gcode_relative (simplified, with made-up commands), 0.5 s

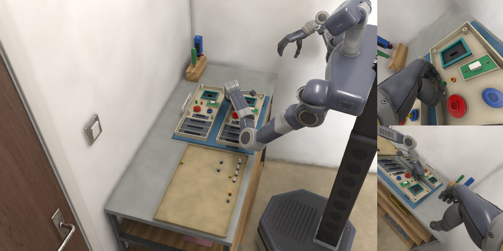R 353 -386 231, 11 22 -97, 84 50 21, 66, tips 14 6 125, 21 87 126, 4 87 125, -12 88 122, -28 89 109. L 522 -91 23, 4 1 -100, -37 93 0, 0, tips 19 -35 106, 19 -56 108, 7 -45 64, -10 -43 57, -21 -41 52. Base. Camera -84 1281 1228, 41 -63 -66, -86 -51 -5

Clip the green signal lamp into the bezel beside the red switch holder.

T1 G91 G1 X0.0 Y0.0 Z0.0 A0.0 B0.0 C0.0 S66.2
T2 G91 G1 X-1.3 Y0.9 Z-5.5 A0.0 B0.0 C0.0 S0.0
T2 M100 (little) -0.4 -1.0 -1.1
